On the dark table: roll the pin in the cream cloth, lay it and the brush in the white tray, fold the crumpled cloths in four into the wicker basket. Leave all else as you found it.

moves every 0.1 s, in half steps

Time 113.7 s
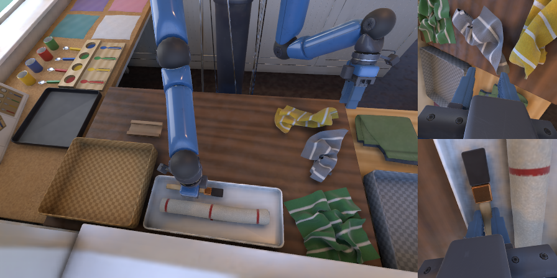C561 R478675296500600500486500401016e469597373 L605641355494587451510550586040e569640432

R500500500
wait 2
R500500500
R500504500
R500504500
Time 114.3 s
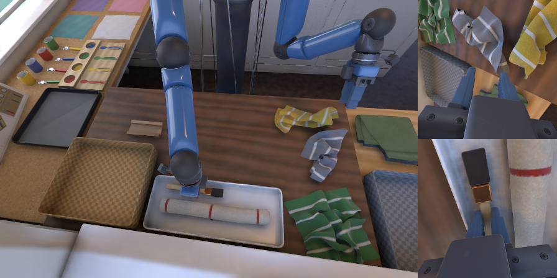C561 R478676296500600500487500401016e469596373 L605641355494587451510550586040e569640432

R500504500
R500506500
R500506500
R500504500
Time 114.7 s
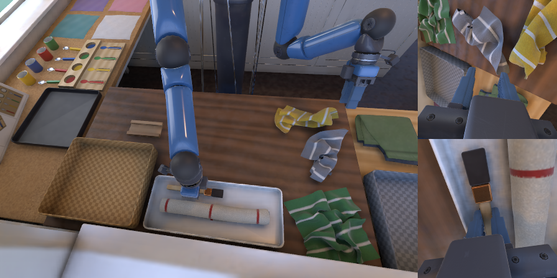C561 R478677296500600500487500401016e469595372 L605641355494587451510550586040e569640432

R500504500
R500506500
R500508502
R500500500
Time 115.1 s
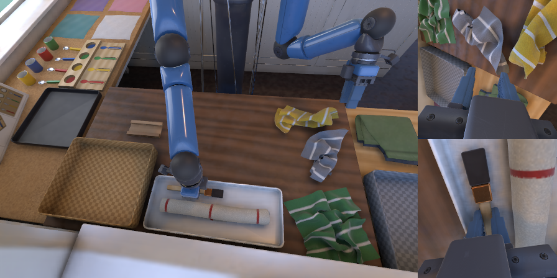C561 R478677296500600500487500401016e469593371 L605641355494587450510550586040e569640432

hold
hold
hold
hold
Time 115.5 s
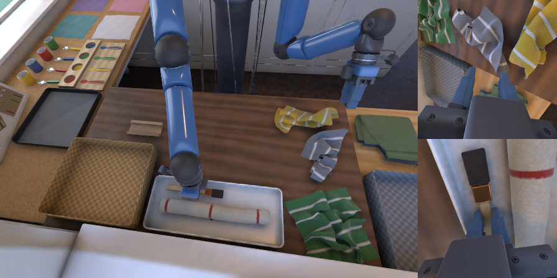C561 R478677296500600500486500401016e469594371 L605641355494587451510550586040e569640432

hold
R500500502500500500510
hold
R500500502500500500508
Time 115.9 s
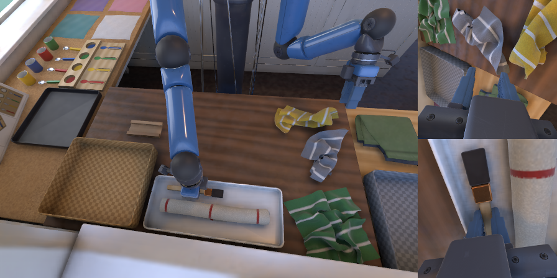C561 R478677296500600500486500401016e469595372 L605641355494587451510550586040e569640432

hold
hold
hold
hold
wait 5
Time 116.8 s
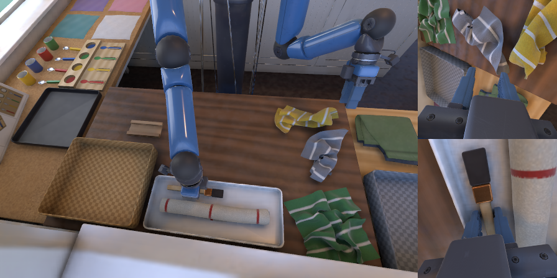C561 R478677296500600500486500401024e469595372 L605641355494587451510550586040e569640432

R500488500
R500478500
R498466500
R498456500
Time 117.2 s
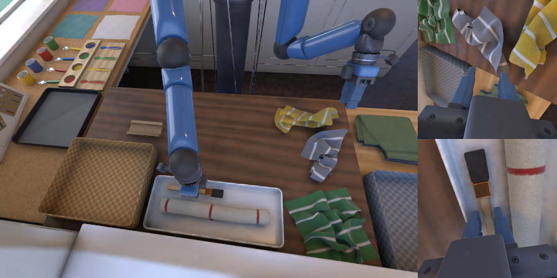C561 R478672296500600500486500401024e468598374 L605641355494587451510550586040e569640432

R500452502
R500454502
R500464500
R500474500
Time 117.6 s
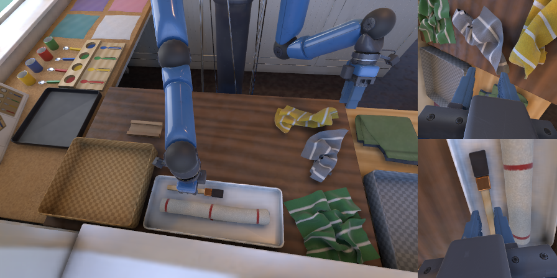C561 R478663296500600500486500401024e468600375 L605641355494587451510550586040e569640432

R500484500
hold
hold
hold
B496505500
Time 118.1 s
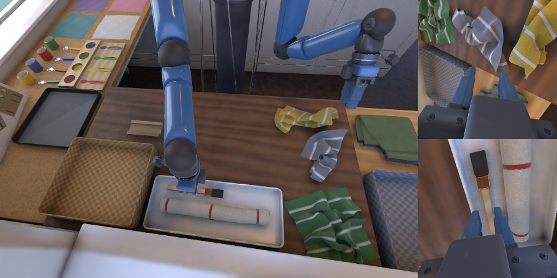C561 R478662296500600500486500401024e468600375 L606641355494587451510550586040e569640432

B488514500
B481523500
B477528500
B475530500
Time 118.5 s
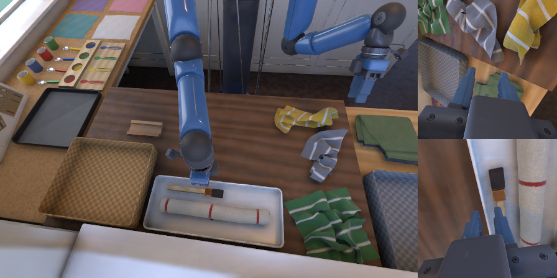C561 R489662303500600500486500401024e477600381 L617641362494587451510550586040e579640438

B477527500
B483520500
B492510500
hold
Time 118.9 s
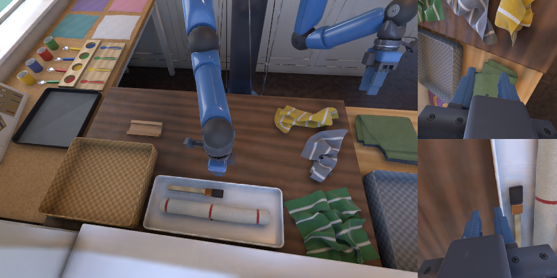C561 R498661309499600500487500401024e488600388 L626641368494587450510550586040e589640445

hold
hold
hold
hold
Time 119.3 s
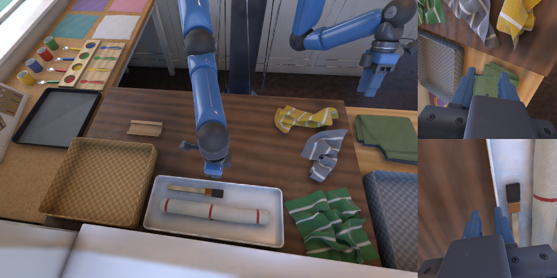C561 R496662308500600500486500401024e487600387 L624641367495587451510550586040e588640444

hold
hold
hold
hold
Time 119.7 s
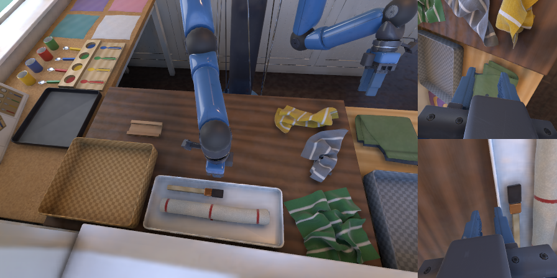C561 R497662308500600500486500401024e488600387 L625641367494587451510550586040e589640444

hold
R502494502 L500494502
R502480502e500482500 L502482502e500482500
R500464500e500464500 L502466500e500464500
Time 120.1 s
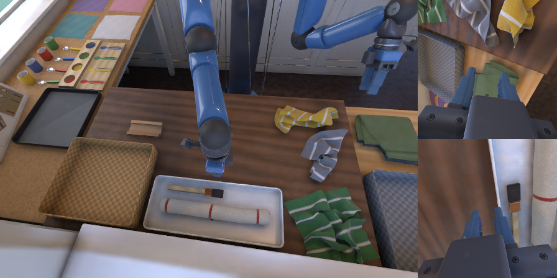C561 R497659308500600500486500401024e487599387 L625638367494587451510550586040e589639444

R498454500e500456500 L500454500e502456498
R498452502e500458500 L498450502e504458496
R500452500e500458500 L498452500e502458498
R500462500e500458500 L500462500e498458502
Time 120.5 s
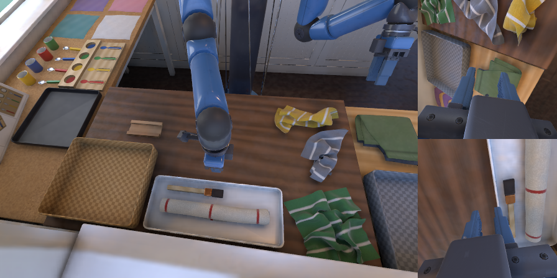C561 R497648308500600500486500401024e487590387 L625627367494587450510550586040e589629443

R500478500e500466500 L500478500e495468508
hold
L500500500
hold
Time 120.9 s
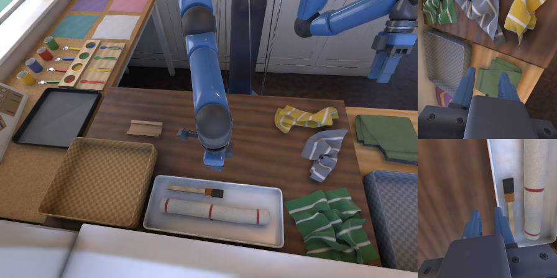C561 R497647308500600500486500401024e487585387 L625626367494587451510550586040e589625444

hold
hold
R508500505500492500500 L490506505502494502500
R515502509500484500500 L478514507506486504497
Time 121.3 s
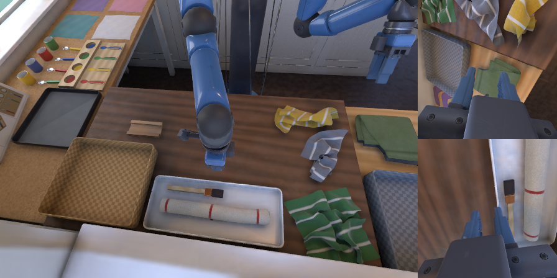C561 R498647309500600500491500400024e488586388 L623627368495587452507549587040e588625445

R523502515500478500500 L465520512508480505500
R527504516500472500500 L457526515511474507500
R529506518500468500500 L453530515513472509500
R531504518500466500500 L451532515513470509500
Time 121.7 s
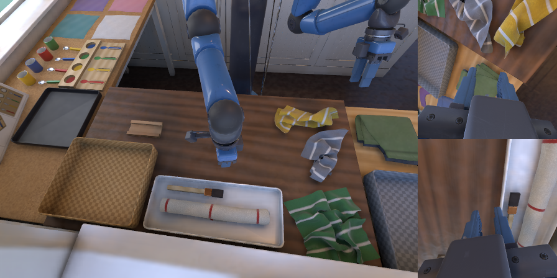C561 R504648312500600500513500401024e490589391 L614633371499591459487541590037e584625452

R531504518500466500500 L451532515511470509500
R531506518500468500500 L453530515511472509497
R531506518500468500500 L453530515513472509500
R531504518500466500500 L451530515513470509500
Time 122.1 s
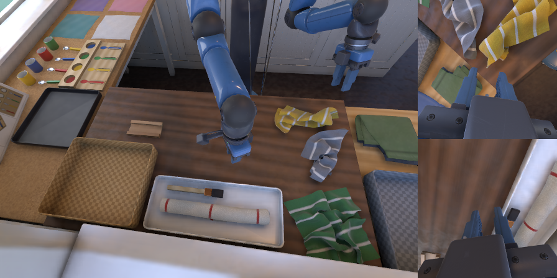C561 R511649316500600500537500407024e493592394 L603640374502594467464531588034e582625459

R531506520500466500500 L451532515513470509500
R531504518500468500500 L451530515513472509497
R531506518500468500500 L451530515513472511500
R531506518500468500500 L451530515511472511500
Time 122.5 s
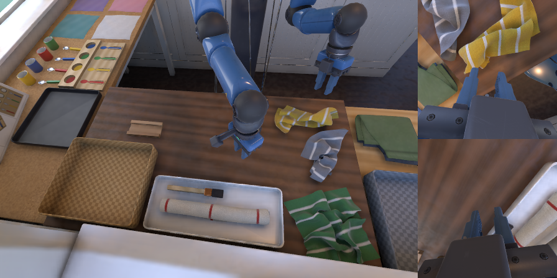C561 R518651320500600500559500420024e496595397 L592647377501597477443520580031e583624462

R529506518500468500500 L453530515511470509500
R531504518500466500500 L451530515513470509497
R531504518500466500500 L451536515515472509500
R531506520500468500500 L451544515514472507500
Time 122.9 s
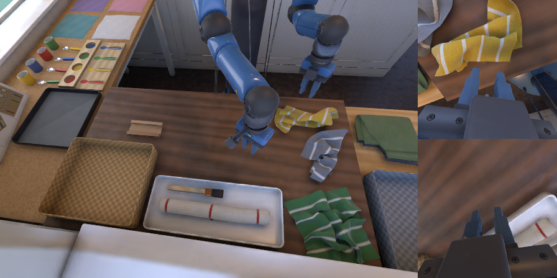C561 R525652324500600500578500437024e499597400 L582655381499599486426509567028e586624464

R529506518502468500500 L453558517516474503500
R529504518502468500500 L457566519518476501500
R531504518500468498500 L467556514516480501500
R531506518500468498500 L477538510510486501500
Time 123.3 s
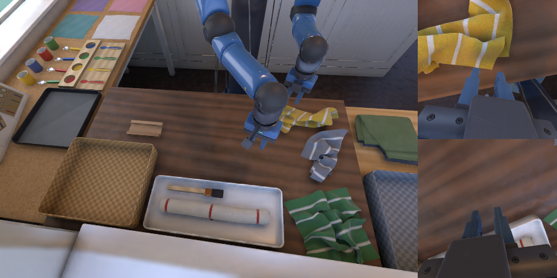C561 R531653328500600500591500458024e502599402 L573668384500600498416501554028e588624462

R531506518500466500500 L486520507
R531506520500466500500 L496506504502498500500
R534508522500468500500
R540510523500468500504
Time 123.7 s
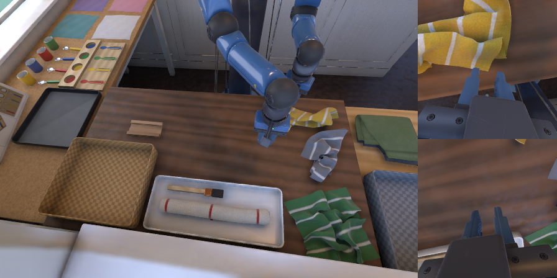C561 R539655332500600500598500483024e505600404 L572669385500600500415500552028e588624462

R542512525500468500500
R544516527500468500506
R544516529500468500500
R544516529500466500503
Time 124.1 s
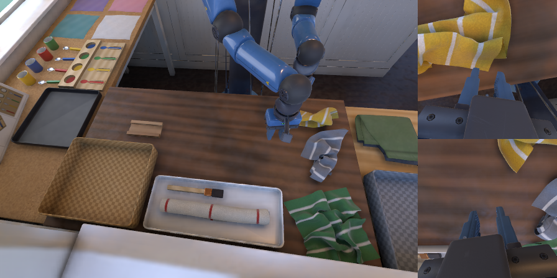C561 R549658338500600500600500508033e509601408 L572669385500600500415500552028e588624462

R544516527500466500500
R542516527500470500500
R536512522500476500500
R525508516500482498500
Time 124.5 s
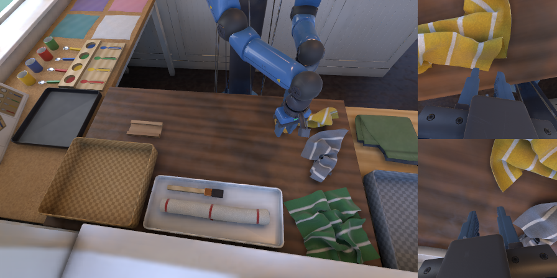C561 R557661344499600500596501529033e513601410 L572669385500600500415500552028e588624462

R512502507500490498500
hold
hold
hold
L502504500500502502500
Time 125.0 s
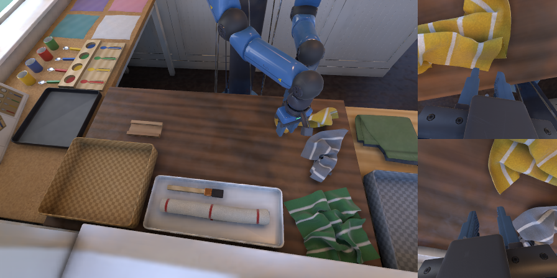C561 R558662344500600500595500531033e513601411 L572669385500600500415500552028e588624462

L504512498
L506520498500504500500
L506524500500506500500
L504526500
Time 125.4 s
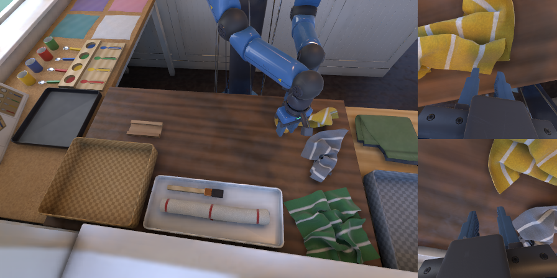C561 R558662344500600500595500531033e513601411 L573673384500600500416500555028e588624462

L502526500
L500522500
L500514500
L500506500
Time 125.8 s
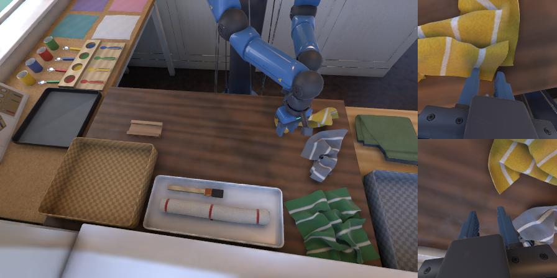C561 R558662344500600500595500531033e513601411 L574678384500600500417499555028e588624463

L500502500
hold
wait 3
L500500500
L500502500
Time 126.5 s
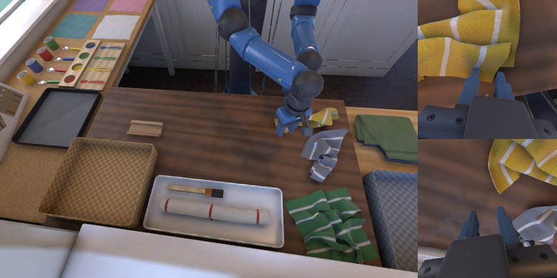C561 R558662344500600500595500531033e513601411 L574678384500600500417500555028e588624463

L500504500
L500506500
hold
L500506502
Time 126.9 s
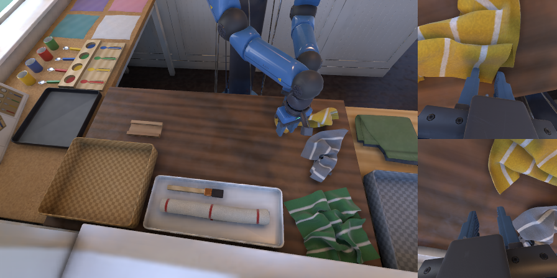C561 R558662344500600500595500531033e513601411 L574679384500600500417500555028e588624463

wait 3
L500504502502500500497
hold
L500504500500502500496
hold
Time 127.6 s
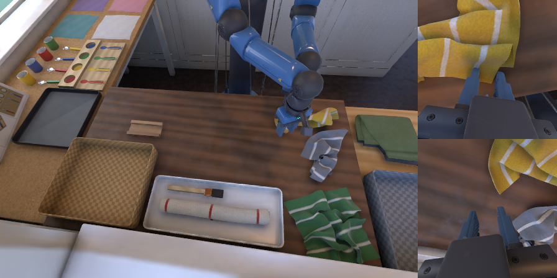C561 R558662344500600500595500531033e513601411 L574679384500600499417500556028e588624463

hold
hold
L500506502
hold
L500504502502500502497
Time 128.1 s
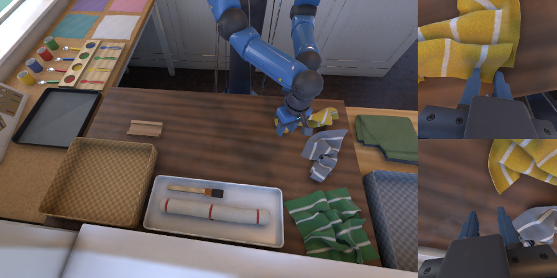C561 R558662344500600500595500531033e513601411 L574679384500600499417500556022e588624463

L502504500
L504506498502500500495
hold
L504506500500500500496
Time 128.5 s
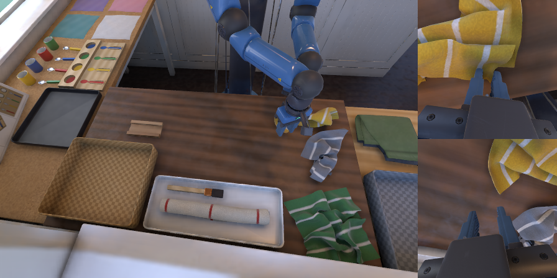C561 R558662344500600500595500531033e513601411 L574679384500600500417500556014e588624462

L504504498
L504504498502498500493
L506504498502498500493
L506504498
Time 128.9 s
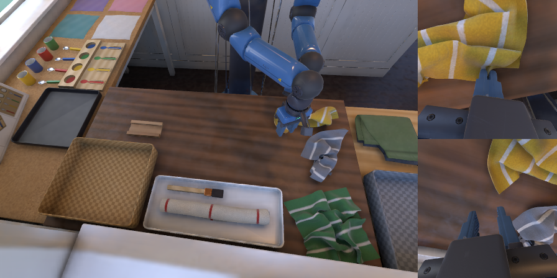C561 R558662344500600500595500531033e513601411 L575679383499600500417500555003e587624462

L508504497500500500495
L508504497
hold
hold
L502506500
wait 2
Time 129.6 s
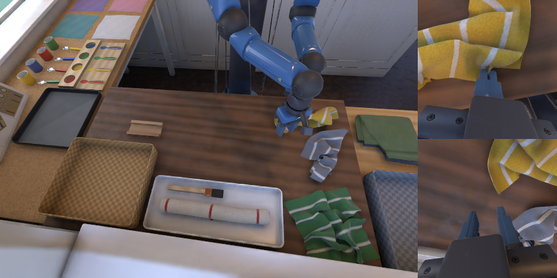C561 R558662344500600500595500531033e513601411 L576679382499600500417500555002e587624462

hold
R504506506500496500503 L502498502498500500500
R507510516500494500505 L502490504496502500500
R510516525500492500500 L503478508492502501500
R512520531500492500500 L503470514488502499500
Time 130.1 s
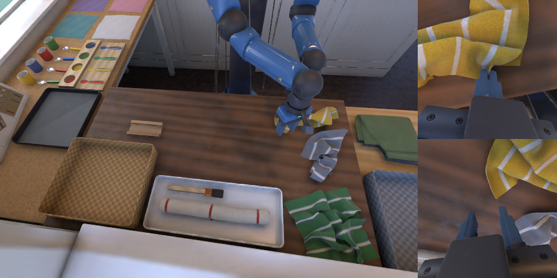C561 R559664347500600500594500535038e513603413 L576676383499600496417501556002e587624465

R512526531500492500500 L506472524486504499500
R512528527500494500500 L510476529484506501500
R509524521 L510482525486506501500
R507516516500498500500 L507488518490504501500
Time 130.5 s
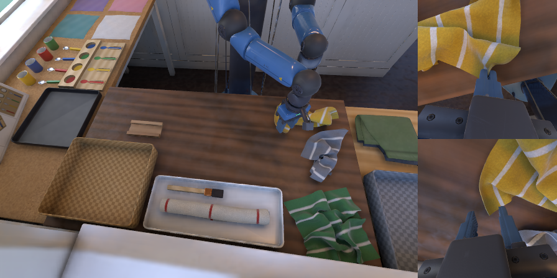C561 R562669353500600500592500539038e513605417 L578671389499599485419508558002e589621476

R503510508
L500500502498502500500
R500500498 L498500500
hold
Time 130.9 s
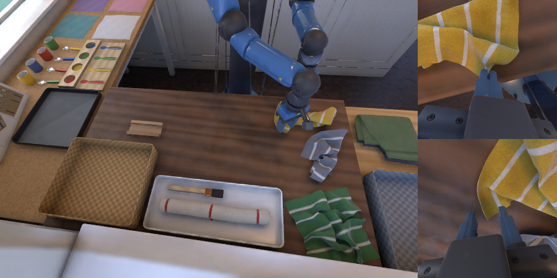C561 R562671354500600500592500540038e513605417 L578671390498599483420509559002e589620479

hold
hold
R500504498
R500510496
R500514494
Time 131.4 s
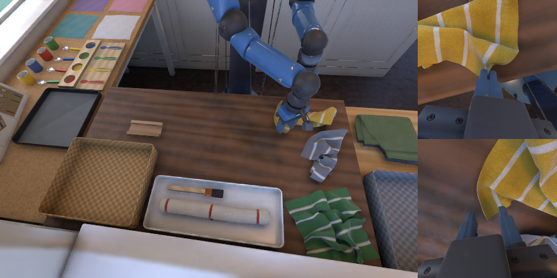C561 R562672354500600500592500540038e513605417 L578670390498599483420509559002e589620479

R502518494
R500522496
R500522500
R500518502
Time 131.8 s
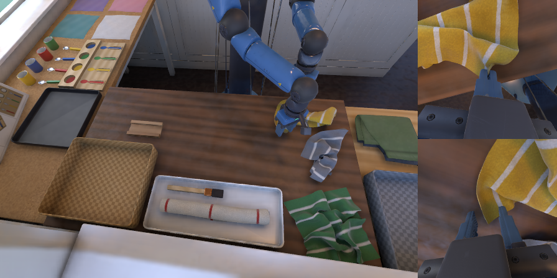C561 R562676353500600500592500540038e514604415 L578670390498599483420509559002e589620479

R500512500
R500506500
hold
hold
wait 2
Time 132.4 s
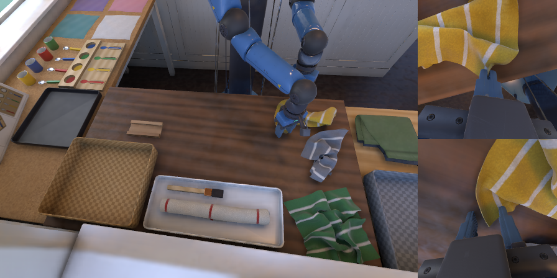C561 R562678353500600500592500540038e515603415 L578670390498599483420509559002e589620479

R500502500
R500504500
R500506500
R500506500
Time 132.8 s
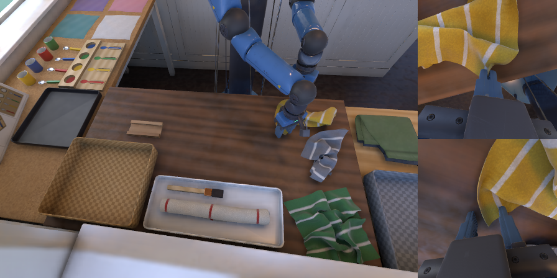C561 R562679353500600500592500540038e515603415 L578670390498599483420509559002e589620479

hold
hold
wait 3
R498504502500500500496
hold
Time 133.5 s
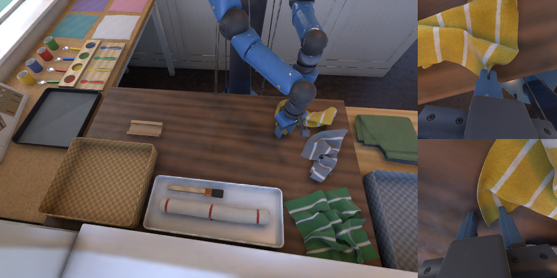C561 R562679353501600500592499540038e515603415 L578670390498599483420509559002e589620479

R500504502500500502493
R502504502
R502504502500500500495
R502504502500500500500
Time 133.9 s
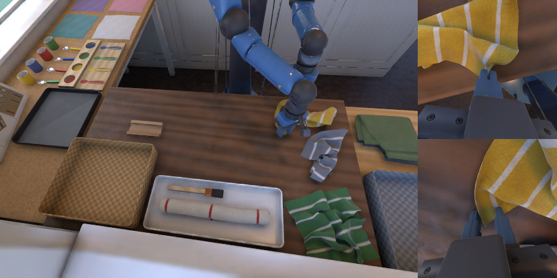C561 R563679353501600500592499540027e515603415 L578670390498599483420509559002e589620479

R502504502500500502497
R502506504
R502506504500500500497
R502506504
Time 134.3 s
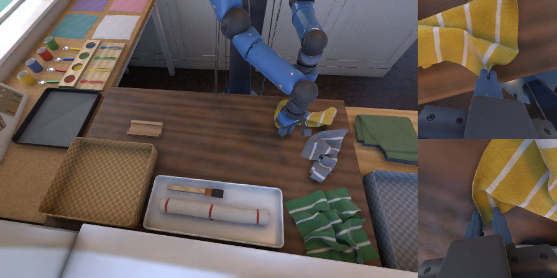C561 R564679353500600500592500540020e516603415 L578670390498599483420509559002e589620479

R502506504500500500497
R502506504
R502506504500500502496
R502506504
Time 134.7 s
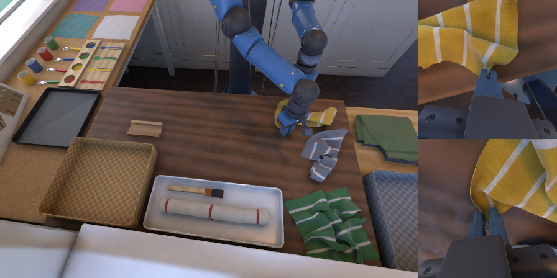C561 R565679354500600500592500540013e516602415 L578670390498599483420509559002e589620479

R502506504500500500493
R502506504500500500494
R502506504500500500495
R506506506
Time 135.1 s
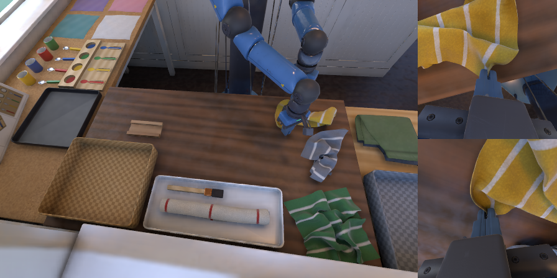C561 R565679354500600500592500540003e516602415 L578670390498599483420509559002e589620479

R506506506
hold
hold
hold
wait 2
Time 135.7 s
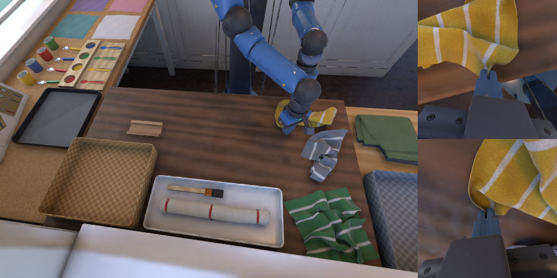C561 R566679354500600500592500540002e517602415 L578670390498599483420509559002e589620479

R496492500498504500500 L500494500
R492476497494510500500 L500486500502502500500
R488456493490514501500 L500478502504502500500
R483442489486518503500 L498474502504502500500
